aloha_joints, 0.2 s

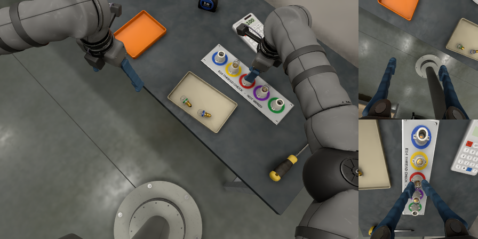R joints 84 1 -99 35 120 -91 -26, 706 -56 863, 5 1 -100, 100 -5 5, 21. L joints 69 58 -66 114 126 -124 97, 469 292 953, 0 0 -100, 0 -100 0, 124. Camera 283 3 1531, 25 12 -96, 45 -89 0
[1.207, 1.014, -1.156, 1.997, 2.193, -2.163, 1.687, 1.00, 1.459, 0.018, -1.729, 0.609, 2.094, -1.594, -0.448, 0.17]

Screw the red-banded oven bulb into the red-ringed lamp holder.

[1.207, 1.014, -1.156, 1.997, 2.193, -2.163, 1.686, 1.00, 1.461, 0.010, -1.738, 0.594, 2.107, -1.594, -0.236, 0.14]
